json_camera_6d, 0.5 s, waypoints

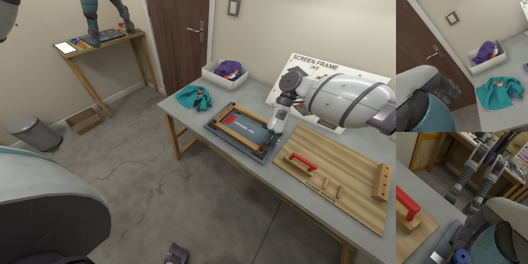R 336 33 659, 0 61 79, -54 66 -52, 19, tips 21 38 153, 34 77 154, 9 77 155. L -270 -317 449, 0 62 79, -46 70 -55, 119, tips 21 13 152, 30 -130 154, 6 -130 154. Base. Camera 601, 0 -62 -79
{"right": {"position": [0.336, 0.033, 0.659], "rotation": [0.842, 0.427, -0.331, -0.540, 0.664, -0.517], "gripper": 0.019, "thumb": [0.021, 0.038, 0.153], "index": [0.034, 0.077, 0.154], "middle": [0.009, 0.077, 0.155]}, "left": {"position": [-0.270, -0.317, 0.449], "rotation": [0.888, 0.360, -0.286, -0.460, 0.698, -0.549], "gripper": 0.119, "thumb": [0.021, 0.013, 0.152], "index": [0.030, -0.130, 0.154], "middle": [0.006, -0.130, 0.154]}, "base": [0.000, 0.000, 0.000]}

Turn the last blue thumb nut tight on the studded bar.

{"right": {"position": [0.336, 0.035, 0.656], "rotation": [-0.147, 0.781, -0.608, -0.989, -0.116, 0.091], "gripper": 0.002, "thumb": [0.023, 0.051, 0.150], "index": [0.032, 0.072, 0.153], "middle": [0.009, 0.070, 0.152]}, "left": {"position": [-0.270, -0.317, 0.448], "rotation": [0.888, 0.361, -0.285, -0.460, 0.698, -0.549], "gripper": 0.119, "thumb": [0.021, 0.013, 0.152], "index": [0.030, -0.130, 0.154], "middle": [0.006, -0.130, 0.154]}, "base": [0.000, 0.000, 0.000]}
